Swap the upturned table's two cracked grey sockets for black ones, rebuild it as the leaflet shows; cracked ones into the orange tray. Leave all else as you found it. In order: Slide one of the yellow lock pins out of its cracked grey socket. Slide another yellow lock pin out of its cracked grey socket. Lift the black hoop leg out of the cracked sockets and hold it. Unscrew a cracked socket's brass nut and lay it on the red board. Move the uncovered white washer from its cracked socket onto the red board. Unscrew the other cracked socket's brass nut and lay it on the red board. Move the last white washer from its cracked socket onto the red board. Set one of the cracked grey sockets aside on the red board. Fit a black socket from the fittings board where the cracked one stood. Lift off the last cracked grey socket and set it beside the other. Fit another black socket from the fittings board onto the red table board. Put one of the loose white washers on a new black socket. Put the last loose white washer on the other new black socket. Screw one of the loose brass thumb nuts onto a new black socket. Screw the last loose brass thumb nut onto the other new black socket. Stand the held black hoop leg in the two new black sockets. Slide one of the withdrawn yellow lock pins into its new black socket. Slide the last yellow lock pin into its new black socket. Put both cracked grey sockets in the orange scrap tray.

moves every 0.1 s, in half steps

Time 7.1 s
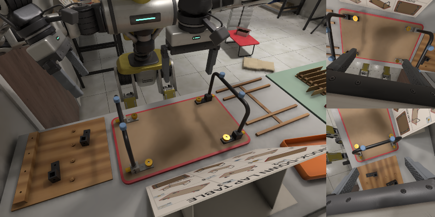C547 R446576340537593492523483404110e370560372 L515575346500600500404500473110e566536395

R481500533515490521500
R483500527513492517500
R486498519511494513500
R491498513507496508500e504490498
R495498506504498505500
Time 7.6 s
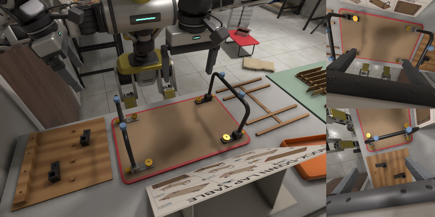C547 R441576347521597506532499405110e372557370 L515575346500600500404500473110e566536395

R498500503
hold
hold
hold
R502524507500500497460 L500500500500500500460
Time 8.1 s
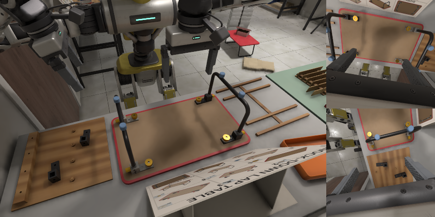C547 R440576348520598507533500405110e372557370 L515575346500600500404500473110e566536395

R505552514502500494460 L500500500500500500460
R506582519503500492460 L500500500500500500460
R507602525503500490460 L496502502500500500470
R509614529504500488500 L481508516500498500500
R510616530504500488500 L463516530500496500500
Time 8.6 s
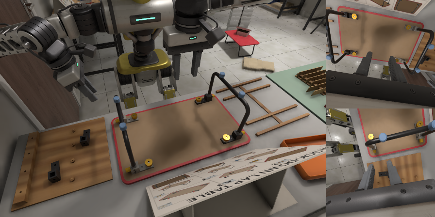C547 R443602354529595510533500405030e364565379 L512576348500600500404500472040e566536395

R509616531504500488500 L447524545500494500500
R508616530504500488500 L438528554500494500500
R509610529504500488500 L446524547500496500500
R508600526503500490500 L461518533500496500500
R506580519502500494500e495508506 L480510517
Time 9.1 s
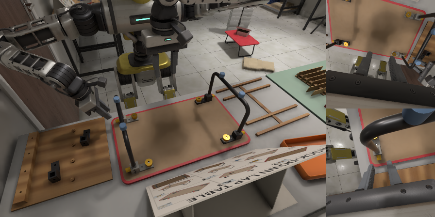C547 R445629361538592513533500406030e360572386 L500582359500600500405500467040e563536393

R503556512501500496500 L494504505
R502526507
R499508504501500498500
R500500500
hold
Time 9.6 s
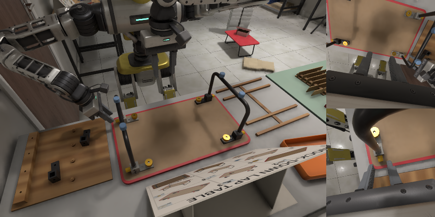C547 R446637363540590514533500406030e360572386 L499583360500600500406500467040e563536393

R503502500
R506514502
R512526504
R514530505
R512528504
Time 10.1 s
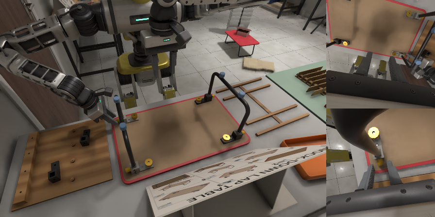C547 R448642364540590514533500406030e361575384 L499583360500600500406500467040e563536393

R508516503
R504504501
hold
hold
R500500500499500502470
hold
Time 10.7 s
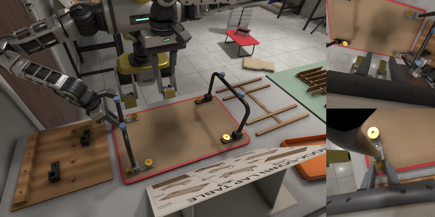C547 R449644364540591514533500406024e362576383 L499583360500600500406500467040e563536393

R500500500500500500500
hold
R492500497
R480500493
R471500489
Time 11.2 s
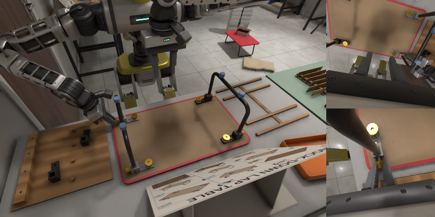C547 R446644363540591514533500406012e361575384 L499583360500600500406500467040e563536393

R468498489
R477498483
R494500474
R514502463
R535502456
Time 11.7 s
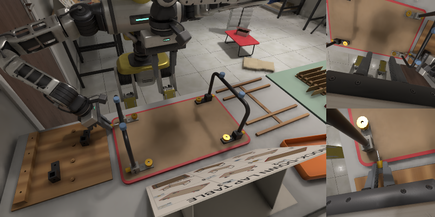C547 R445644356540591514533500406012e361575384 L499583360500600500406500467040e563536393

R545502459
R549504467
R538508478
R520514490
R507514498
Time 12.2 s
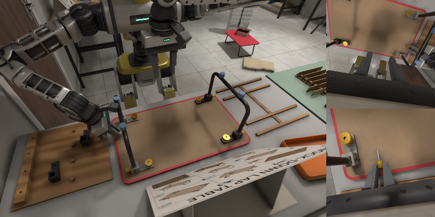C547 R454646350540591514533500406012e370580375 L499583360500600500406500467040e563536393

hold
hold
R498502499500500500518
hold
R500500500
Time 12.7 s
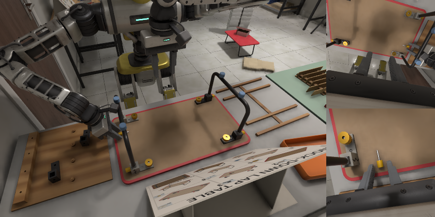C547 R454647350540591514533500406030e370581375 L499583360500600500406500467040e563536393

hold
R500496500
R492480497
R486466492
R491464481
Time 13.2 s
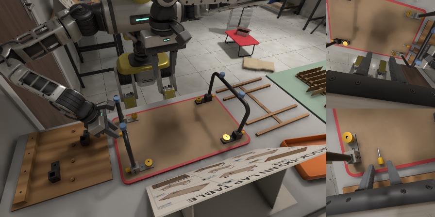C547 R452642349540591514533500406030e368579376 L499583360500600500406500467040e563536393

R501472468
R515484446e526498472
R524492426e545502456
R530496408
R534496399
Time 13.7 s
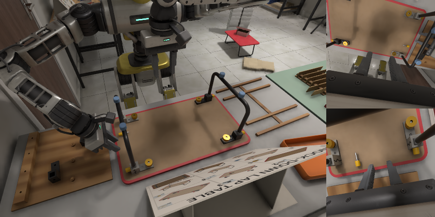C547 R457638332540591514533500406030e377579367 L499583360500600500406500467040e563536393

R535494402
R531494414
R522494432
R515498452
R509500474
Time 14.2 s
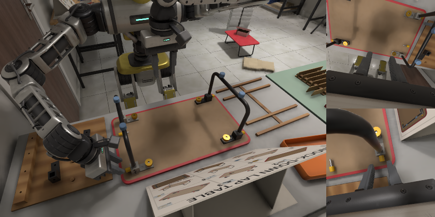C547 R464637311540590514533500406030e394581357 L499583360500600500406500467040e563536393

hold
hold
hold
R506514502
R512528504
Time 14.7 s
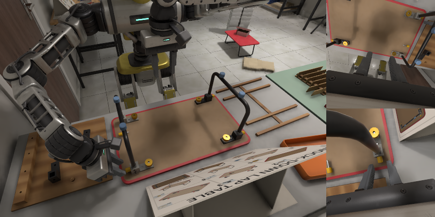C547 R465639311540591514533500406030e395581357 L499583360500600500406500467040e563536393

R515534506
R514528505e511504495
R508516503e508500496
hold
hold
hold
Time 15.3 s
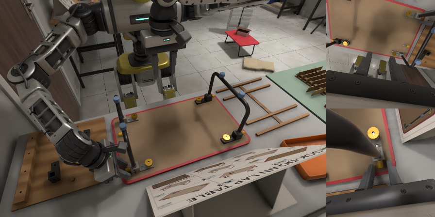C547 R467644312540591514533500406030e397583356 L499583360500600500406500467040e563536393

R500500500500500500470
hold
hold
hold
R498500499
R486500495
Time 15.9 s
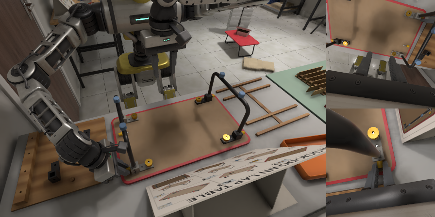C547 R467644311540591514533500406012e397583356 L499583360500600500406500467040e563536393

R474500491
R468500489
R470500493
R475500507
R481500526
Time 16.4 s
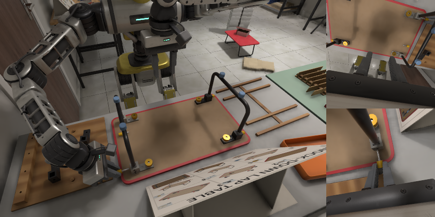C547 R460644310540591514533500406012e393583358 L499583360500600500406500467040e563536393

R493500547
R503502560
R513504559
R519506551
R514510532
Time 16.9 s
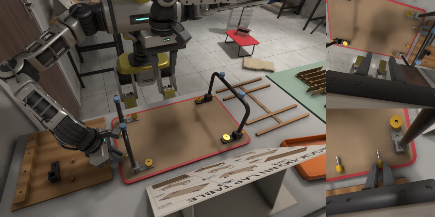C547 R461645324540591513533500406012e385583363 L499583360500600500406500467040e563536393

R507514515
R502512504
hold
hold
hold
R500502500500500500522
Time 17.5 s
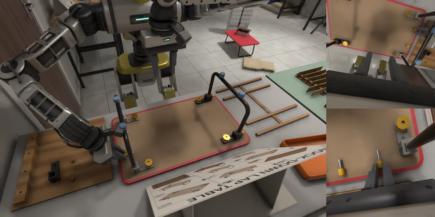C547 R462646326540591514533500406012e385584363 L499583360500600500406500467040e563536393

Re500492497
hold
hold
R495490496
R486472495
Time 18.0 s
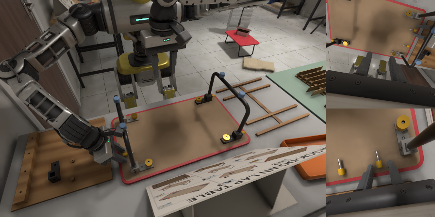C547 R462647326540591514533500406034e384583363 L499583360500600500406500467040e563536393

R474458491 L488500493
R461456486 L469500482
R453464483 L443500466
R457474484 L420500454
R473486490 L406502446
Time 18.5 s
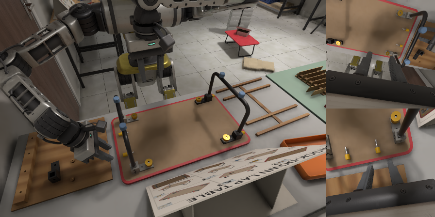C547 R452636323540591514533500406034e379579366 L487583353500600500406500467040e550536388

R488494496 L401502442
L407510447
L425522457
L450540471499500502500
L473556483
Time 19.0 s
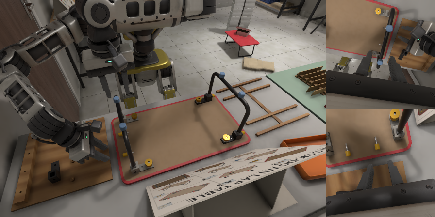C547 R450635322540591514533500406034e378578366 L466587341500600501406501467040e523541384

L490562490
L497556498
L500540500
hold
hold
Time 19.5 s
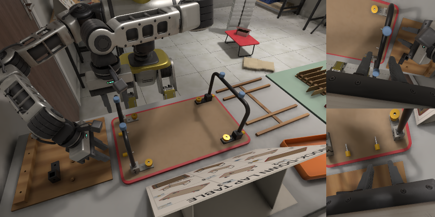C547 R450635322540591514533500406034e378578366 L464599340500600500406500467040e523547382

hold
L500500500
L500504500
L500518500
L500532500
L500542500
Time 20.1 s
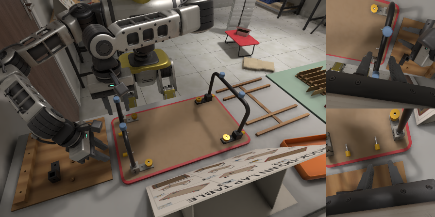C547 R450635322540591514533500406034e378578366 L464602340500600500406500467040e523549381

L500544500
L500538500
L500528500
L500516500
hold
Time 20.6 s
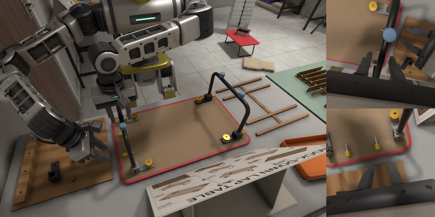C547 R450635322540591514533500406034e378578366 L464612340500600500405500467040e524553380

hold
hold
L500500500500500500460
hold
hold
hold
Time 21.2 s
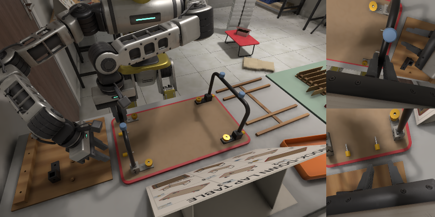C547 R450635322540591514533500406034e378578366 L464612340500600500406500467013e524554380

L500492500
L500478500
L500466500
R500500500 L500462500
L500462500
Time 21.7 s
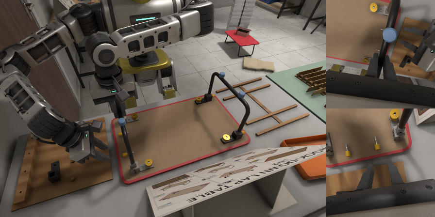C547 R450635322540591514533500406034e378578366 L464606340500600500406500467013e524551381

L502462501
L512466504
L530476510
L551486518e558478503
L574496527
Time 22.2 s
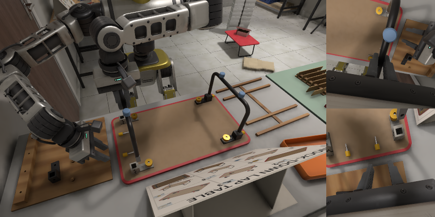C547 R450635322540591514533500406034e378578366 L471599342500600500405500467013e531545382

L595500532
L607500536
L610500539
L611500542
R506500499500508503500 L612500540
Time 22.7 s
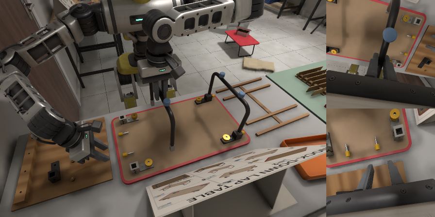C547 R450635322540591514533500406034e378578366 L499599352499600499405499467013e561544389

R514498498498524506500 L612502540e596500558
R527494497497542510500 L612502540
R535492496498558513500 L612500540
R544492495501570516500 L607500536
R546492494503576517500e538488471 L600500533
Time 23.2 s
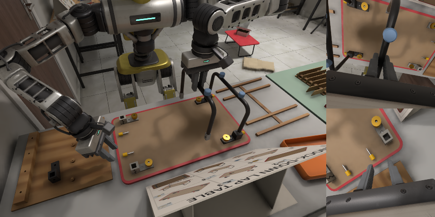C547 R458634321533594497490500400034e381577364 L529599363499600499405499467013e586546407

R548494495505578516500e550486465 L583500529
R548496495507578515500 L562500520
R546502494509580514500 L538500513
R548506493512580514500 L515500506
R548508493513580512500
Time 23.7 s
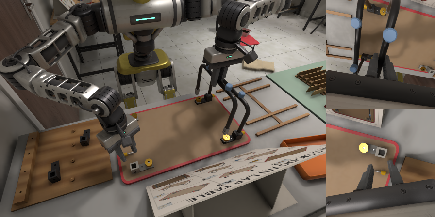C547 R470633320514598487431500428034e399576354 L543599368500600500405500467013e595548419

R546512494514578508500
R545512496515574506500
R542512496515570503500e567506490
R535510496512558501500e552500493
R525506496509542501500 L500500500
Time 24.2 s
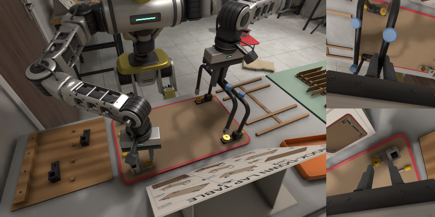C547 R482637318501600497401500489034e418578350 L543599368500600500406500467013e594548418

R516504499504526501500
R507502500
R500500500500502500500
hold
hold
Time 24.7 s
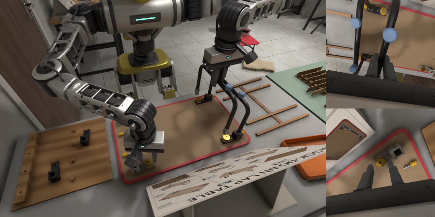C547 R485637318500600500400500506034e421578350 L543600368500600500405500467013e594548418

R501514498
R501530498
R500534500
R502528501
R500516500
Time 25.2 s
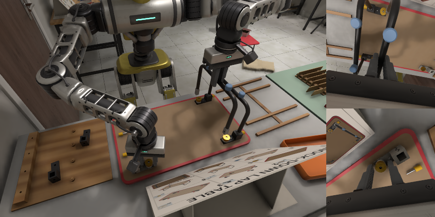C547 R485644318500600500400500506034e422581351 L543599368500600500406500467013e594548418

hold
hold
hold
R502500501501500498466
hold
R500500500500500500500
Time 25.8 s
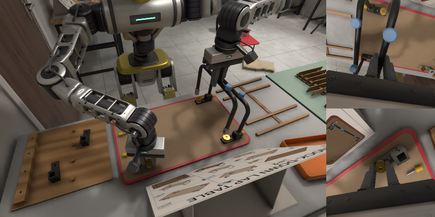C547 R485644318500600501400500506023e422582351 L543599368500600500406500467013e594548418

hold
R500500500500494500500
R500500500500456500500
R500500500500416500500
R500500500500398500500
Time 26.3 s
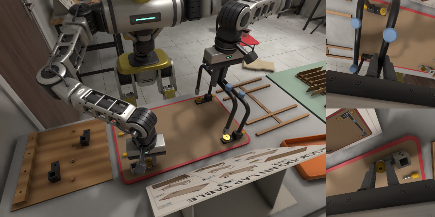C547 R485644318500600501403500474023e422582351 L543599368500600500406500467013e594548418

R500500500500396500500e498490499
R500500500500396500500
R500500500500396500500
R500500500500396500500
R500500500500396500500e498490499
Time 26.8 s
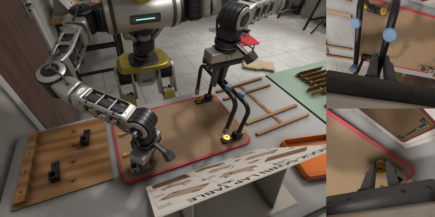C547 R485644318499600500468500405023e422580350 L543599368500600500406500467013e594549418

R500500500500394500500
R500500500500394500500
R500500500500396500500
R500500500500396500500e501492498
R500500500500396500500
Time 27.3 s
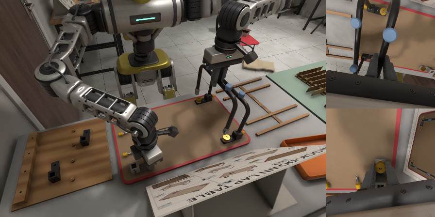C547 R485644318499600500562500421023e422578350 L543599367500600500406500467013e594548418

R500500500500396500500
R500500500500396500500
R500500500500396500500e498492499
R500500500500396500500
R500500500500394500500
